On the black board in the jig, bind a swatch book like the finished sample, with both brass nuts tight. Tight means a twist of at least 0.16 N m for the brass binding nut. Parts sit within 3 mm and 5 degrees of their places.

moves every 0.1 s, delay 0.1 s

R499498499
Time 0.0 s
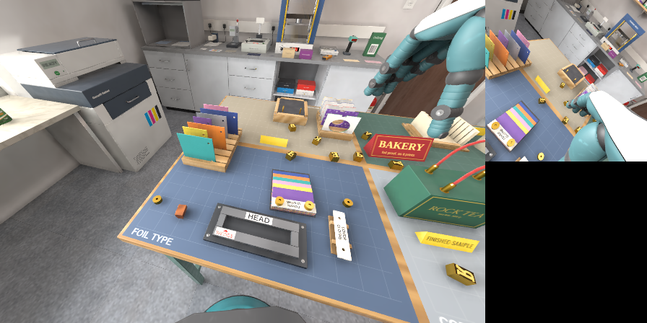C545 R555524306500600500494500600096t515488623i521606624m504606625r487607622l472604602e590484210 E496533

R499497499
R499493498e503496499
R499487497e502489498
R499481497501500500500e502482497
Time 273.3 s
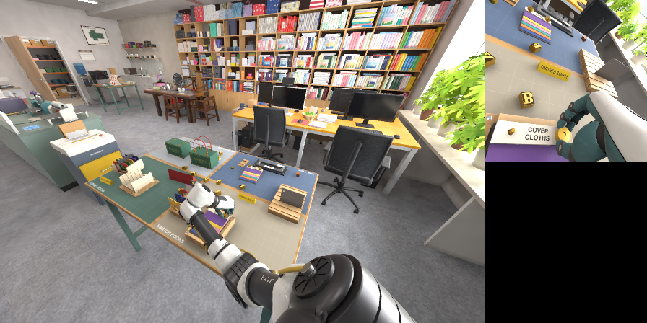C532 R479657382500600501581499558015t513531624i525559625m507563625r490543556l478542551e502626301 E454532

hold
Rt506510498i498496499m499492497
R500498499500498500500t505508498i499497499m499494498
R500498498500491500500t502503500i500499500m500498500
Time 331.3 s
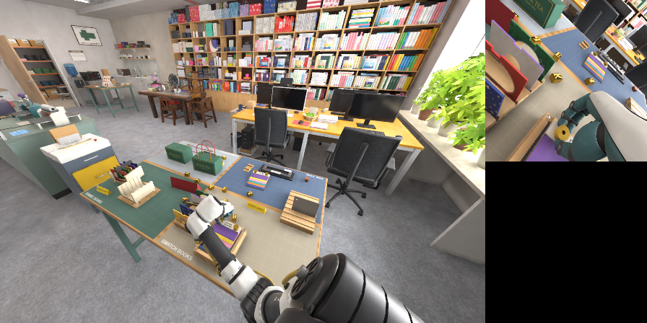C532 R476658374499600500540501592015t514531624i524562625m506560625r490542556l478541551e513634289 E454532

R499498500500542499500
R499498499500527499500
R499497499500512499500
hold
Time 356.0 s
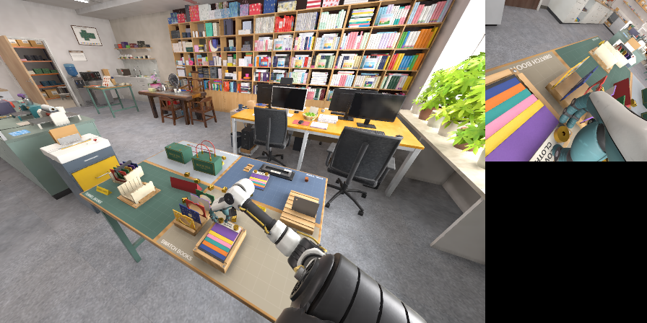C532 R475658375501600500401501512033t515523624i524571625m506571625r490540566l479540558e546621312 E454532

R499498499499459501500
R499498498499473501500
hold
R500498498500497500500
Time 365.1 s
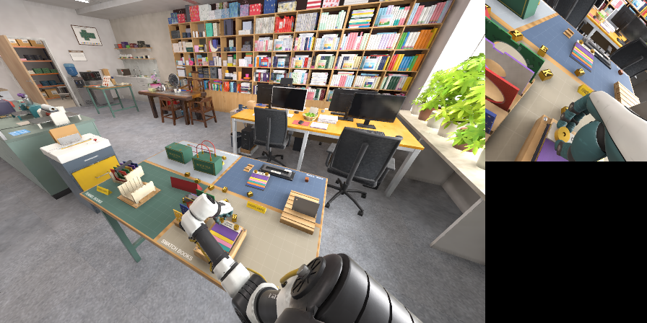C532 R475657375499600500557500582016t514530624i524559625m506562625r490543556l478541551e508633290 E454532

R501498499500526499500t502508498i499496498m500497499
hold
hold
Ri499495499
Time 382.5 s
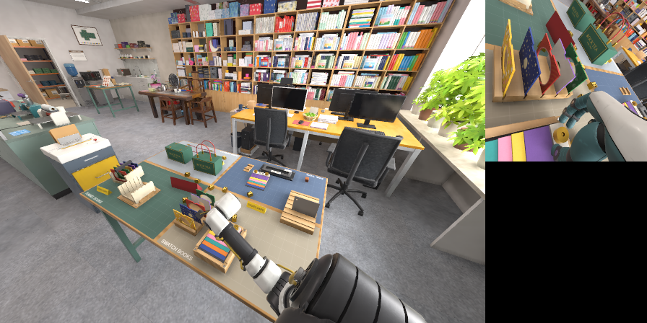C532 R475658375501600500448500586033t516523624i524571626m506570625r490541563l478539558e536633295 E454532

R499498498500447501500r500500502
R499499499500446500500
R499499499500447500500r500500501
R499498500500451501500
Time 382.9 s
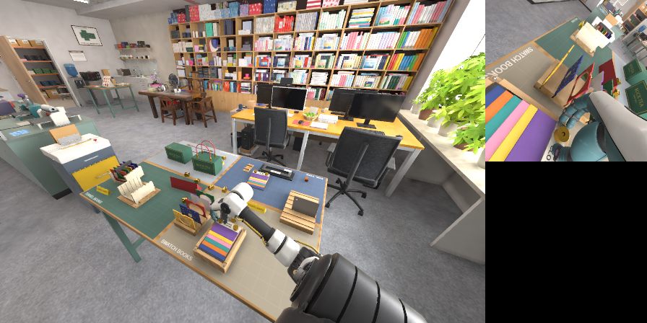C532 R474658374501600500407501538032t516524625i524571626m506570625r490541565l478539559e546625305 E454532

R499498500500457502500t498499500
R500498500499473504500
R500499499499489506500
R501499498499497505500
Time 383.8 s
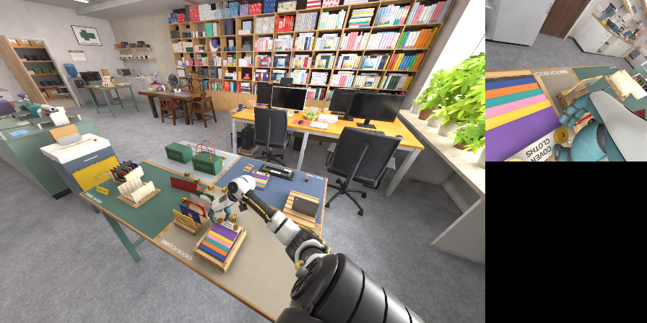C532 R474657374494600499401494489032t515523624i524571626m506570625r490541566l478539559e546618316 E454532

hold
Ri500494500m500495500
Rt500506500i500494500m500495500
Ri500494500m500495500
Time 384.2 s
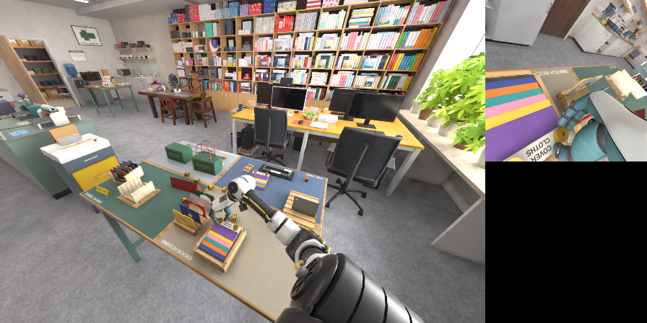C532 R474657374494600499401494489022t515527625i524563626m506564626r490541566l478539559e546618316 E454532

Rt500506500i500494500m500494500
Rt500504500i499499500m500499500
Rt501512497i499494498m500495498r500500499
Rt502522492i498490496m499491495r500500497l501500497
Rt503529488i497486494m499487493
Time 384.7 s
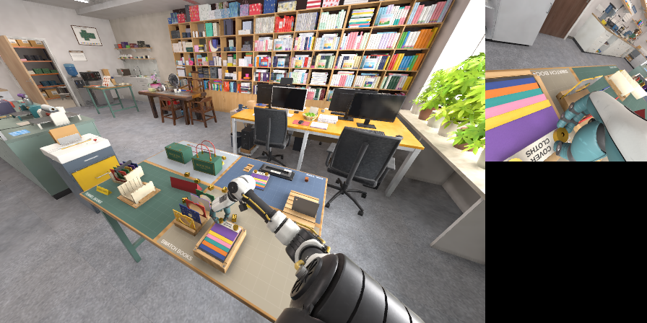C532 R474657374494600499401494489017t515529625i524560626m507561626r490541565l478539559e546618316 E454532

R499500499500505500500t503527489r500500497
R499500499500512500500t503528489i497485494m499487494r500500497l501501498
R499500499500518501500i498486495l501501498
R499500500500521501500r499500497l500500498
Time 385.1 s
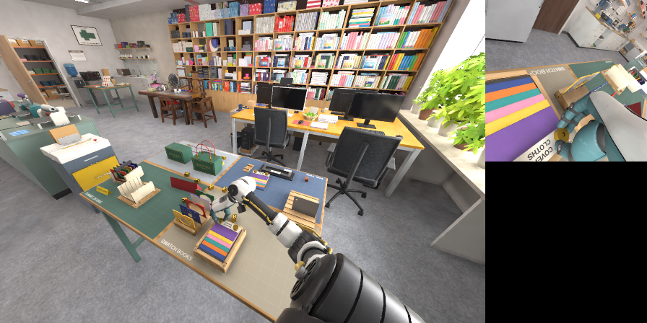C532 R474657374495600500400495499015t513531624i523559625m505561625r491541561l479540555e548618315 E454532

R499500500500522500500l500500498
R498499500500522500500t506527490r500501497l500500498
R498499500500521500500
R498499500501521500500t509527490r500501498l500501498
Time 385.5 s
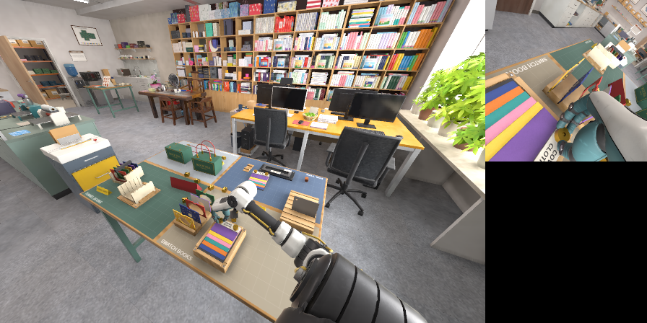C532 R474657374494600501404494528013t510532624i524558625m505560625r490541558l479540553e551621310 E454532

R499499500501522500500
R498499500500522500500t513527490m501486494r499501499
R499499500500518500500
Rt515527490m500485493r500502499l500501500
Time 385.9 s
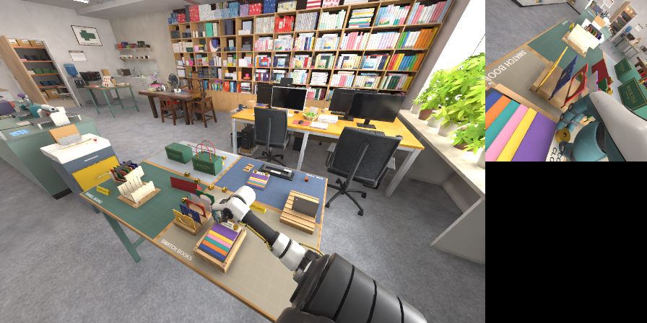C532 R474657374495600503417494556012t508532623i524556625m507561625r490542556l478541551e549626302 E454532

hold
R499499500
Rt515527490
R499499500500500500500t512521493i497491497m499488495
R499499500501493500500t504507499i499497499m499496499
R500499500501483499500t499499500i500501500m500501500
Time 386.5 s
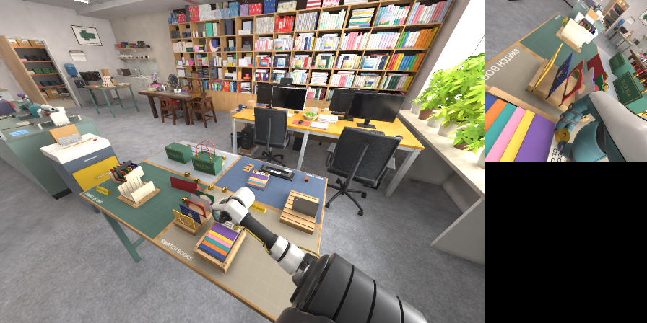C532 R474657374495600503418494557013t509531624i524557625m507561625r490543556l478542551e549627302 E454532

R500500500502470499500t499497500i500503500m500503500
R500500500502461499500t499496500i500505500m501505500
R501499500502459499500t502491500i500513500m500510500r500498504l501498503
R500499500501463499500t504491500i499511500m500507500r500499503l500499503
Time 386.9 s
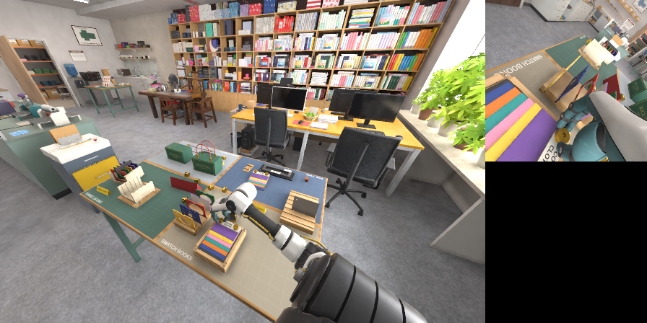C532 R474657374495600504403495524019t510528624i525560625m507565626r490543556l478542551e551622309 E454532

R500499500498476500500t505492500i499506500m499503499r500498506l500498505
R500499499496490501500t504495500r500499504l500499503
R500499499497498501500t503497500m500499500r500500504
Rt503498501r500500502l501500502
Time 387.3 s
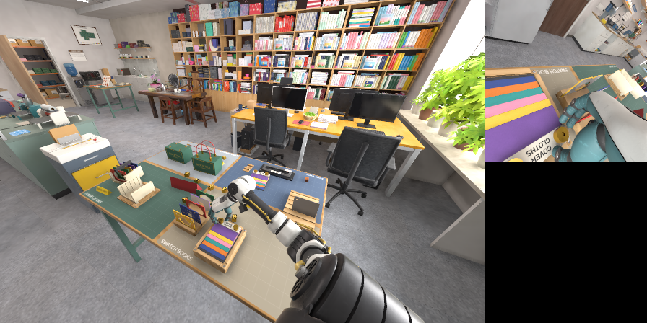C532 R475657374494600500401494489035t515521624i524570625m506571625r490541562l478539556e547618315 E454532

Rr500500502
Rt502499501r500500502
Rt502500501r500500502l500500502
Rt500504500i500495500m500495500r500499502
Rt499505500r500499501
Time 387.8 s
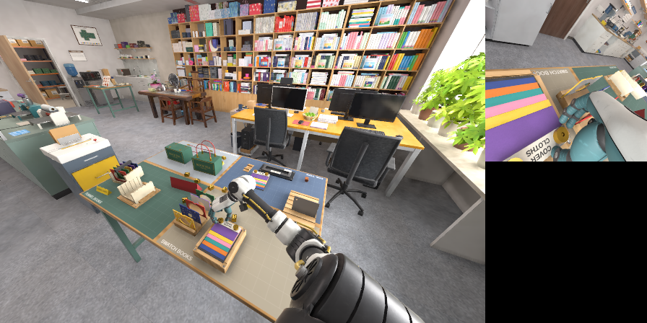C532 R475657374494600500401494489035t516520624i524570625m507570625r490541565l479539558e547618316 E454532

Rt499506500i500495500m500494500
Ri500495500m500494500
Rt500506500i500495500m500494500
Rt500507500i500495500m500499500
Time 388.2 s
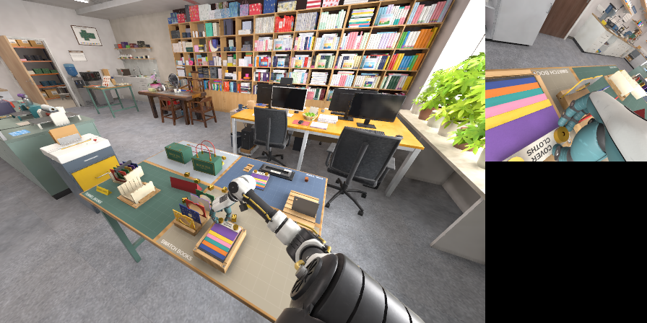C532 R475657374494600500401494489025t515524625i524564625m507564626r490540566l479539560e547618316 E454532

Rt500507499i500499500
Rt500507499
Rt500504499i499498499m500498499
R500500499t501514497i498492498m499492497r500500498l500500499
Rt502524491i498486495m499487494r500500497l500500497
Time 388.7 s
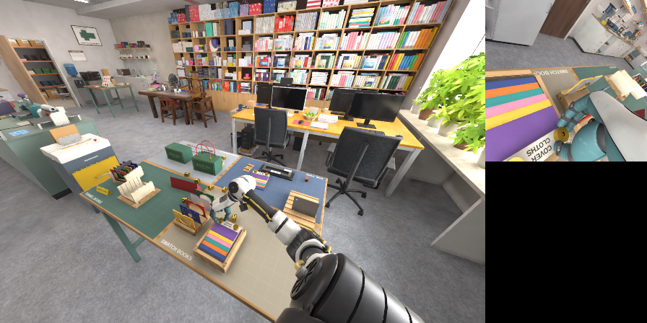C532 R475657374494600500401494489018t515529625i524562626m507563626r490540566l479539560e547618316 E454532

Rt504532487i497483493m499484492r500500497l501500497
R499500499500505500500m499485493r500500497
R499500499500512500500t503530488r500500497l501501498
R499500499500518500500r500500497l500500498
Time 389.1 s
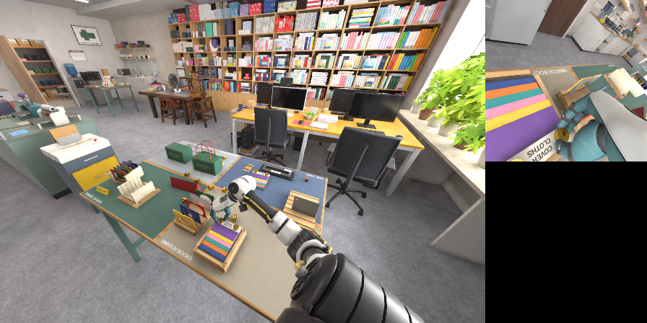C532 R475657374494600500400494493015t514531624i523560625m506561625r490540562l479540556e548618315 E454532

R499500499500521500500i498484494r500500497l500500498
R499500500500522501500m500484493r500500497l500500498
R500500501500522501500
R500500501501522500500t507530488i498487495m499483492r500501498l500501498
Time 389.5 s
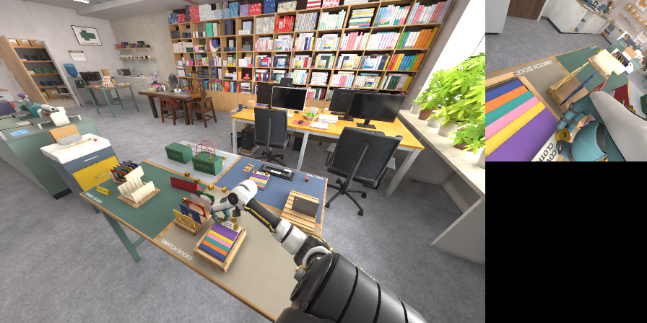C532 R475657374494600501403494524014t511531624i524557625m507562626r491540558l479540553e552621310 E454532

R500500501501522500500
R500500501500522500500t510530488i497489496m498482491
R499500500500521500500t511529488r499501499l500501499
R499499501500517500500i496488495
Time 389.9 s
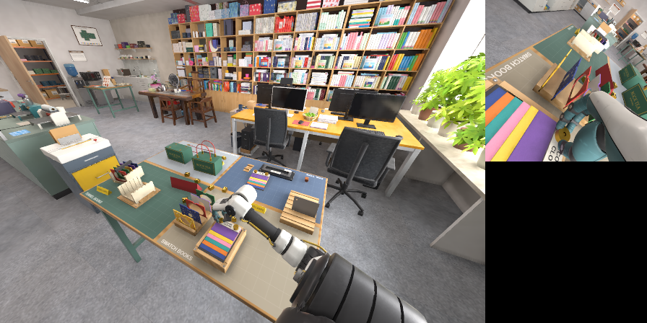C532 R475657374494600502413494548012t509533623i524558625m505562626r491541557l478541552e552624305 E454532

hold
R500499501501504499500t514528488i497487494r500502499
hold
hold
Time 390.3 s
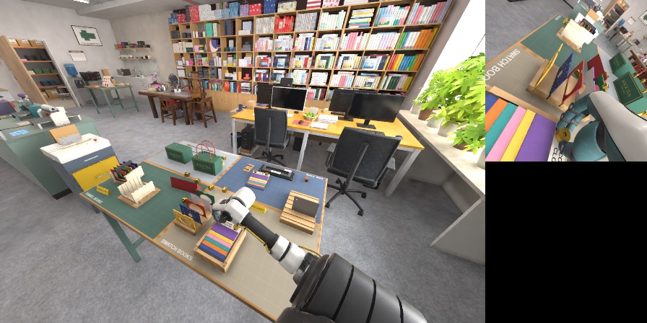C532 R475657374495600503418494558012t509533623i524557625m505562626r490543556l478542551e550627302 E454532

Rt512522492i497490496m500486494
Rt504508498i499497499m500495498
Rt500499500i500501500m500501500r500499500
Rt500497500i500503500m500503500
Rt500495500i500505500m500505500
Rt503487500i501514500m500513499r500500503l501498502
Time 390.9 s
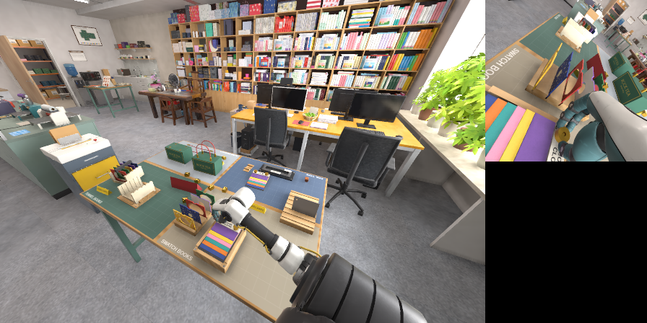C532 R475657374495600503419494558019t509530623i525562625m505565626r490542556l478542551e549627302 E454532

Rt506485501i500515500m500509500r500499504l501497503
Rt507486501i498510500m501505500r500498507l500498505
Rt506490501i498502500
Rt505494501r500499504l500500503
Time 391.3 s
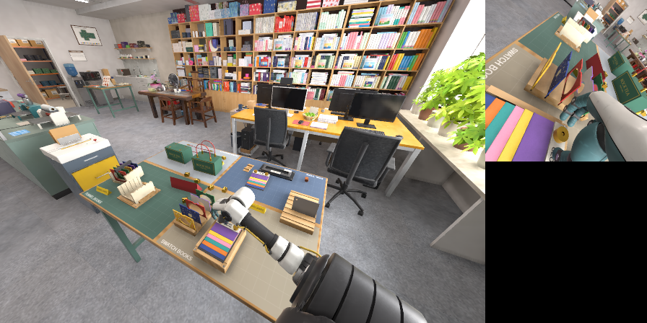C532 R475657374496600504419494558043t515517624i524575625m506574626r490540563l478539556e549627302 E454532

R499499498
R499492498t503498501r500500502l501500502
R499483499t502500500
R499472500t498504500l500500502
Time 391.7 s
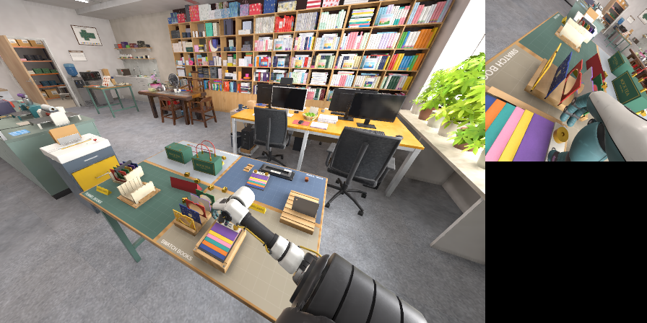C532 R475656374496600503419494558046t518513625i524574625m506574626r490540565l479539558e549627302 E454532

R499464499t497505500
R499458499t497504500
R499454499t499503500
R500458499
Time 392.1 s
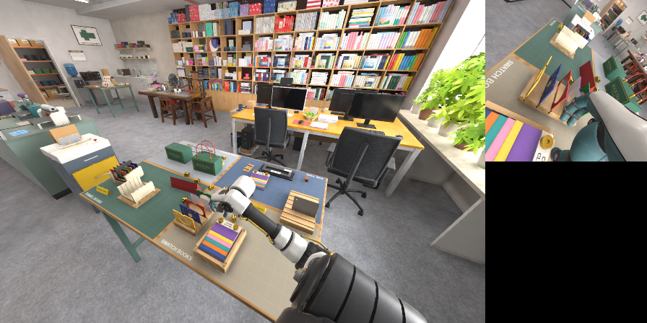C532 R475639374495600504419494558041t515519625i524574625m506574626r490540566l478539560e553620309 E454532

R500466499
R499480499
hold
hold
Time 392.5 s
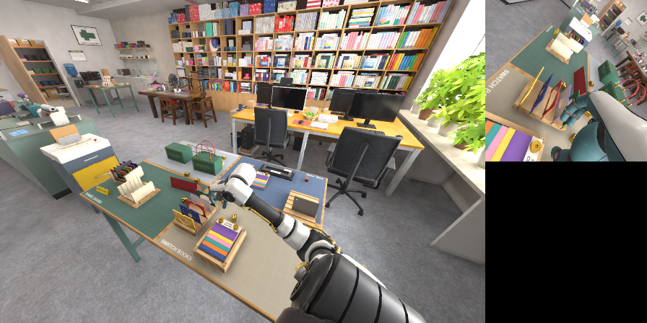C532 R475630374495600504419494558040t515520625i524574625m506574626r490540566l478539560e554616314 E454532

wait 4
R498499499
hold
hold
hold
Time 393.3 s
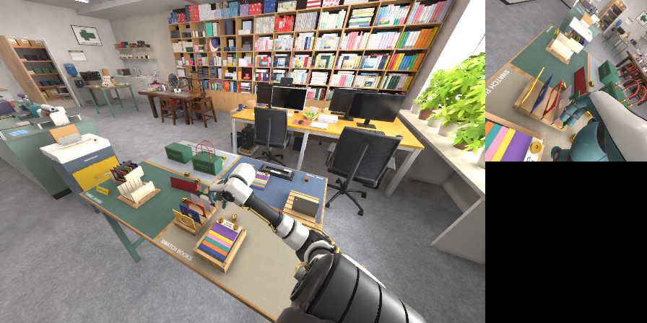C532 R474630374495600504419494558040t515520625i524574625m506574626r490540566l478539560e553617314 E454532

hold
hold
hold
hold
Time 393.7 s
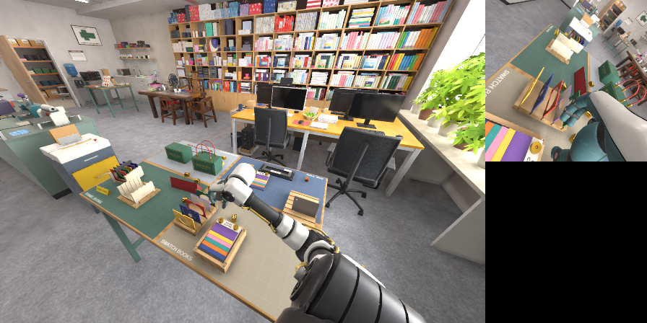C532 R474630374495600504419494558040t515520625i524574625m506574626r490540566l478539560e553617314 E454532

hold
hold
hold
hold
